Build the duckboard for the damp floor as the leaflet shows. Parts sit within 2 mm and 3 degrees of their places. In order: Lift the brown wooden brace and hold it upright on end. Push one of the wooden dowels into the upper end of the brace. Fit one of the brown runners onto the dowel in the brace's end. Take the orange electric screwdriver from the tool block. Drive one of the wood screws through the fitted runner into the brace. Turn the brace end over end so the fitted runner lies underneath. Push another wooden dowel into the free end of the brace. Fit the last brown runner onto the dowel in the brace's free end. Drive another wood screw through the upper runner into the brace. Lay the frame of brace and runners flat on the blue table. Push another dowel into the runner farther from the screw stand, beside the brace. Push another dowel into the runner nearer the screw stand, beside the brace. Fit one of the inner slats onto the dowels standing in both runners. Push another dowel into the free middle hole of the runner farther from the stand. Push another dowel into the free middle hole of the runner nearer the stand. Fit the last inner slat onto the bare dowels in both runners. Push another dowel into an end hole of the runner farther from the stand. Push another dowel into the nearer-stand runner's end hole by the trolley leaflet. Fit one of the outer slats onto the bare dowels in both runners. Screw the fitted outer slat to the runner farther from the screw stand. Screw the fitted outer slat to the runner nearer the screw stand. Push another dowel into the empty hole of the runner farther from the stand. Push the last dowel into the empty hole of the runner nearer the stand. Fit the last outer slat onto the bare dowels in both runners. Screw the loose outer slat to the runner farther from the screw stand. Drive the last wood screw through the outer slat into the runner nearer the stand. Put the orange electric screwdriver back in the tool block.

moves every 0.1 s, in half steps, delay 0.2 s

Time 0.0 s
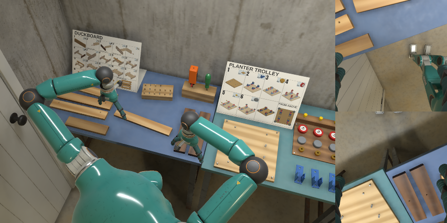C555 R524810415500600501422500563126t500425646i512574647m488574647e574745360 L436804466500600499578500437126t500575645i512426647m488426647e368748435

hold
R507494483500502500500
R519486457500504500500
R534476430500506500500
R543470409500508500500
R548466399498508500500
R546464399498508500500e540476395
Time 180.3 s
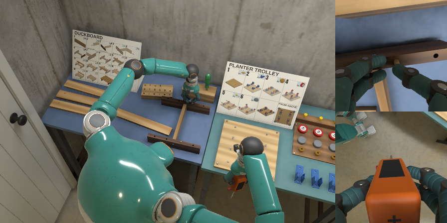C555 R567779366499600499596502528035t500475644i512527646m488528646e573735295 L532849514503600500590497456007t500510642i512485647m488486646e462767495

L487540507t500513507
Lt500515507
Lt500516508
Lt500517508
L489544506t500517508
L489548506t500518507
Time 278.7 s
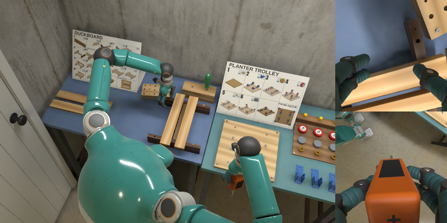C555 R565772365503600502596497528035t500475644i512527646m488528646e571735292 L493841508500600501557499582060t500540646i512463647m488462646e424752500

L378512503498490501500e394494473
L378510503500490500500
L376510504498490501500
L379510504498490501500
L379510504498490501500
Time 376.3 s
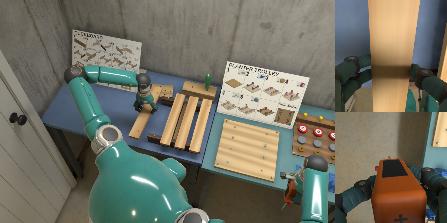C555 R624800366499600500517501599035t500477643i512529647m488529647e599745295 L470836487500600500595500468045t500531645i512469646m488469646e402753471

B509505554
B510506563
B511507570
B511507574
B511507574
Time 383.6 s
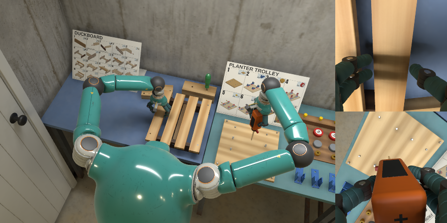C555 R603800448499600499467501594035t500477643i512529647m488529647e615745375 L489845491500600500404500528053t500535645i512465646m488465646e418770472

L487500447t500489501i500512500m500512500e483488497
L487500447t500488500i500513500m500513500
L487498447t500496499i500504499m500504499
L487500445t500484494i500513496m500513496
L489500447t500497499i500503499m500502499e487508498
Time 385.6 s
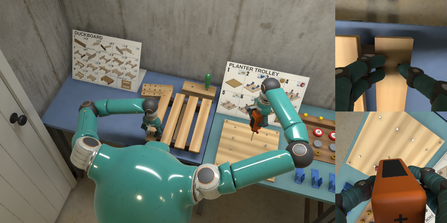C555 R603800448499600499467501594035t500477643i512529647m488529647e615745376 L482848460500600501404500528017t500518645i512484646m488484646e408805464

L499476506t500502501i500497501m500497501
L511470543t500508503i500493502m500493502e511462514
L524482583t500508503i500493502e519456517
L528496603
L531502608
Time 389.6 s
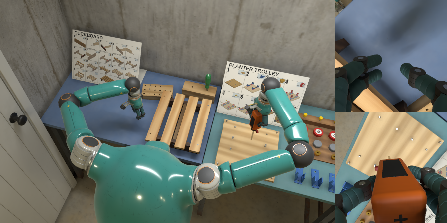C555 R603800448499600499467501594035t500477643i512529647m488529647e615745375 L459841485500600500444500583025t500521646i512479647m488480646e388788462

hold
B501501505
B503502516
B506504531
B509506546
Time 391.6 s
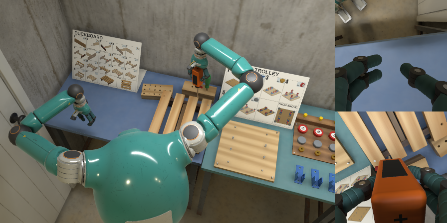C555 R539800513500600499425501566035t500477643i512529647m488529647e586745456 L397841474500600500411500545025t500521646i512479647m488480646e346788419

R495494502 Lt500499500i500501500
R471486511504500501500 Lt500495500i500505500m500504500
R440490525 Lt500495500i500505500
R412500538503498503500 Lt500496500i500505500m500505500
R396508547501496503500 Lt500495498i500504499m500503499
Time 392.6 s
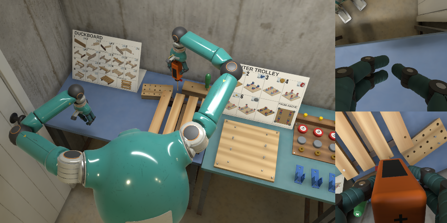C555 R507801528497600501423497564035t500477643i512529647m488529647e560747477 L397842474500600500411500545006t500511644i512489646m488488645e346788419

R391508550503498503500e386514533
R401508545503498503500e387518523
R414512539503498503500e397520514
R449524524e438520507
R481530510e480518503
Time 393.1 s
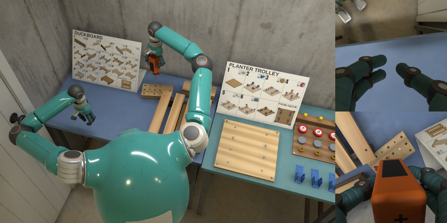C555 R479803542494600503422494562035t500477643i512529647m488529647e530751485 L396841474500600500411500545013t500515646i512486647m488486647e346788419

R499520502e502510501
Re504502499
R500498500
hold
hold
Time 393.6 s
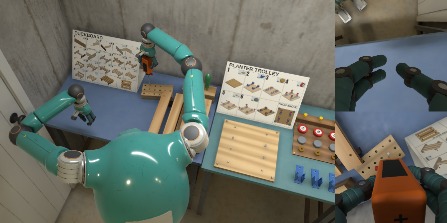C555 R474808544494600503422493562035t500477643i512529647m488529647e527754486 L397841474500600500411500545013t500515646i512486647m488486647e346788419

hold
hold
L500494500
L500486500502500501500
L501480503
L501484503502500501500
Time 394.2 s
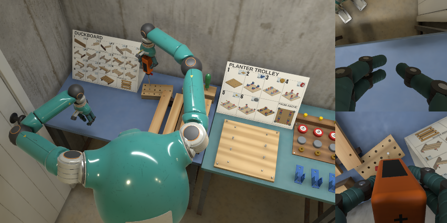C555 R474808544494600503422493562035t500477643i512529647m488529647e527754486 L396841474500600500411500545013t500515646i512486647m488486647e346788419

hold
hold
R500500500
R503508499497498501500
R503516499
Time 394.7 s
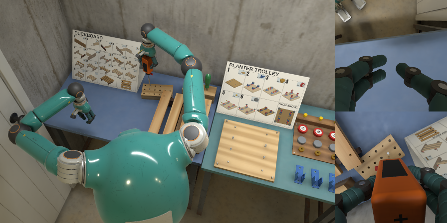C555 R474808544494600503422493562035t500477643i512529647m488529647e527754486 L397838475500600501411499545013t500515646i512486647m488486647e346787420

R501512498
hold
L501498498
hold
R500500500
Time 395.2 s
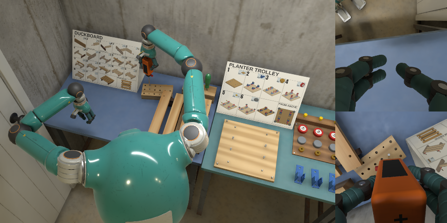C555 R474811544493600502421493561035t500477643i512529647m488529647e527755486 L397838475500600501411499545013t500515646i512486647m488486647e346787420

R499514502
R497526503
R497526501
R500516500
R502510501
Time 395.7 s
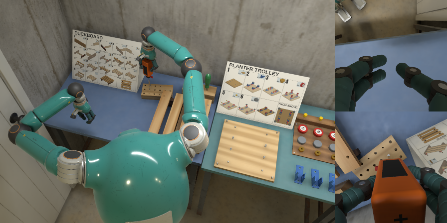C555 R474815544493600502421493561035t500477643i512529647m488529647e527758486 L397838475500600501411499545013t500515646i512486647m488486647e346787420

R500510500
R500508500
R500508500
R501510498
R501514498498500499500
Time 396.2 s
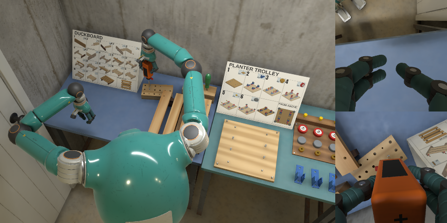C555 R474818544493600502421493561035t500477643i512529647m488529647e527759487 L397838475500600501411499545013t500515646i512486647m488486647e346787420

hold
hold
hold
R500506500
R500496500 L499498502
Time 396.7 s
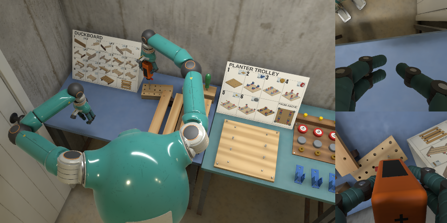C555 R474819544493600502421493561035t500477643i512529647m488529647e527760487 L397838474500600501411499545013t500515646i512486647m488486647e346787420

R500482500
R500462500
R500444500e494466494
R501442498
R502448494500498500500t500533483
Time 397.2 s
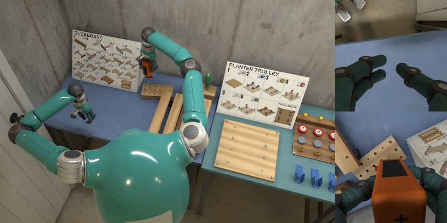C555 R474812544493600501421494561035t500477643i512529647m488529647e526756486 L397838475500600501411499545013t500515646i512486647m488486647e346787420

R502464471500488500500
R504480442500478500500
R506484413500468500500
R506482396500462500500e571476485
R504482389500458500500e564474483
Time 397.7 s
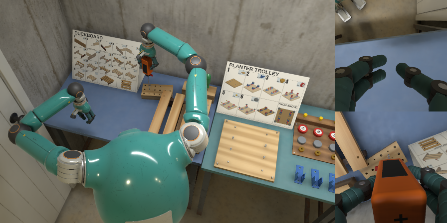C555 R475804533493600501413494549035t500477643i512529647m488529647e536750484 L397838475500600501411499545013t500515646i512486647m488486647e346787420

R505482387498458499500e556478482
R505482387498458499500e547482483
R505480385498458499500e540484483
R505480385497458501500e533484484
R505482387497458501500e526484486
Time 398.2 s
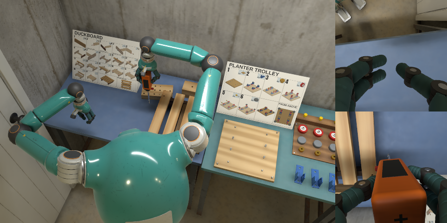C555 R476799503494600499401494512035t500477643i512529647m488529647e550744480 L397838475500600501411499545013t500515646i512486647m488486647e346787419

R505482387498456499500e517484487
R504480389498458499500e510482489
R504480395498460499500e503482491
R504486406498464499500e498486495
R502500437497476501500e496496499
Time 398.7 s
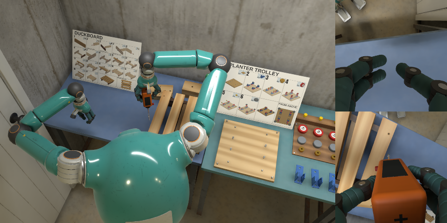C555 R477795473495600497404494474035t500477643i512529647m488529647e555740476 L397838475500600501411499545013t500515646i512486647m488486647e346787419

R500514466497488501500e497504503
R498512487e497504503
hold
hold
hold
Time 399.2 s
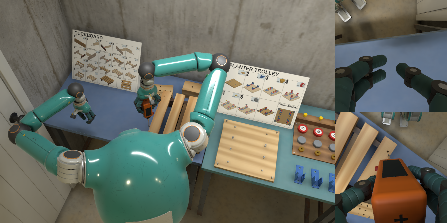C555 R478796463495600495407494463035t500477643i512529647m488529647e554739477 L397838475500600501411499545013t500515646i512486647m488486647e346787420

R503510497500498500500
R507520492
R507524492
R503520497
R502518501
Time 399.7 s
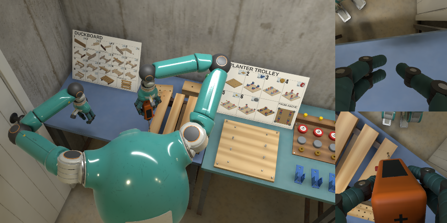C555 R479800462495600495408494462035t500477643i512529647m488529647e555741477 L397838475500600501411499545013t500515646i512486647m488486647e346787420

R500518500
R500520500
R500520500
R500518500
R501514498
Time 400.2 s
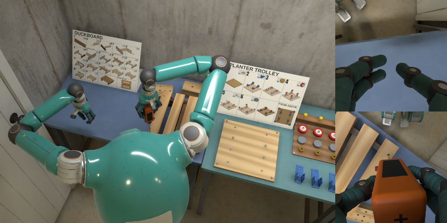C555 R479806462495600495408494462035t500477643i512529647m488529647e555744478 L397838475500600501411499545013t500515646i512486647m488486647e346787420

R500508500
hold
hold
hold
hold
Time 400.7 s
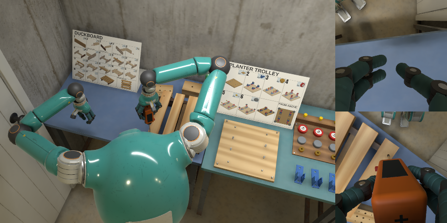C555 R479807462495600495408494462035t500477643i512529647m488529647e555745478 L397838475500600501411499545013t500515646i512486647m488486647e346787420

hold
R501510498
R501516498
R501518498
R503518499
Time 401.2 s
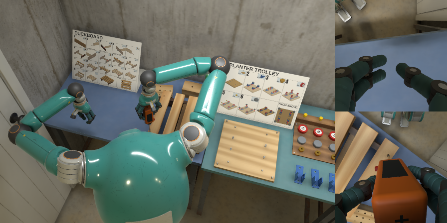C555 R478807462495600496408493462035t500477643i512529647m488529647e555745478 L397838475500600501411499545013t500515646i512486647m488486647e346787420

R502520501
hold
R503520499
hold
R504520499
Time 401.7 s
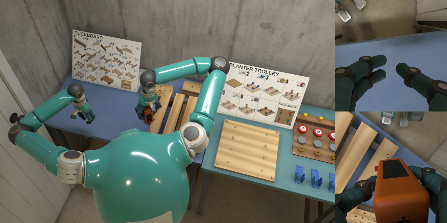C555 R478808462495600496408493462035t500478642i512529647m488530647e554745479 L397838474500600501411499545013t500515646i512486647m488486647e346787420

R504520499t500532485i500467487
hold
R503520499
R503520499
R503520499
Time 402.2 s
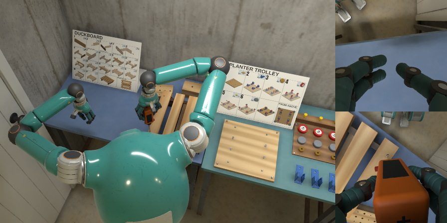C555 R478808462495600496408493462035t500478642i512529647m488530647e554746479 L397838474500600501411499545013t500515646i512486647m488486647e346787420

hold
R504520499
R504522499
hold
hold
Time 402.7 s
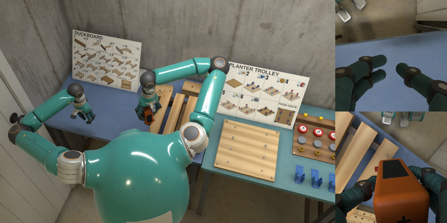C555 R478809462495600496408493461035t500478642i512529647m488530647e554746479 L397838474500600501411499545013t500515646i512486647m488486647e346787420

hold
R502520501
R503520499
R503522499
hold
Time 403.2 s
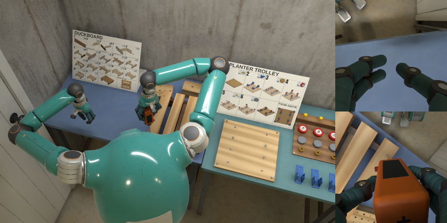C555 R478809462495600496408493461035t500478642i512529647m488530647e554746479 L397838475500600501411499545013t500515646i512486647m488486647e346787420

hold
hold
R502522501
hold
hold
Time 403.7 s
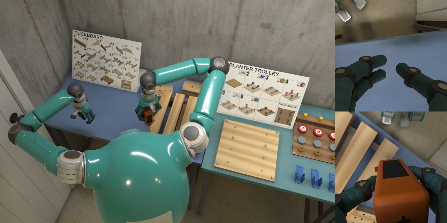C555 R478810462495600496408494461035t500478642i512529647m488530647e554746479 L397838475500600501411499545013t500515646i512486647m488486647e346787420

R504520499
R504522499
R503522499498504499500
hold
hold
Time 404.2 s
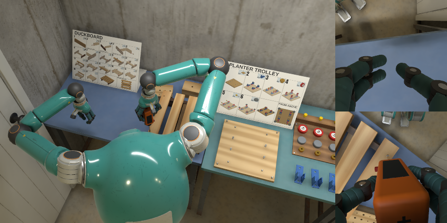C555 R478810462495600496408493461035t500478642i512529647m488530647e554747479 L397838474500600501411499545013t500515646i512486647m488486647e346787420

hold
R504520499
R504522499
hold
hold
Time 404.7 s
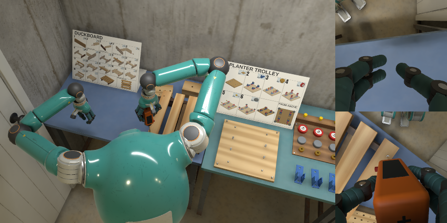C555 R478811462495600496408493461035t500478642i512529647m488530647e554747479 L397838474500600501411499545013t500515646i512486647m488486647e346787420

R502522501
hold
hold
hold
hold
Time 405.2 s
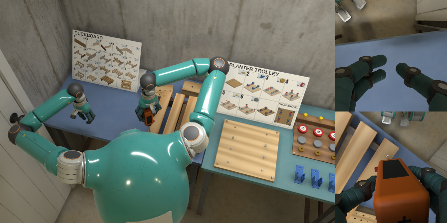C555 R478811462495600496408494461035t500478642i512529647m488530647e554747479 L397838474500600501411499545013t500515646i512486647m488486647e346787420

R503522499
hold
hold
hold
R504522501
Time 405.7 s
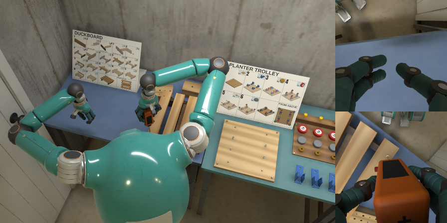C555 R478811462495600496408494461035t500478642i512529647m488530647e554747479 L397838474500600501411499545013t500515646i512486647m488486647e346787420

hold
hold
R503522499
hold
hold
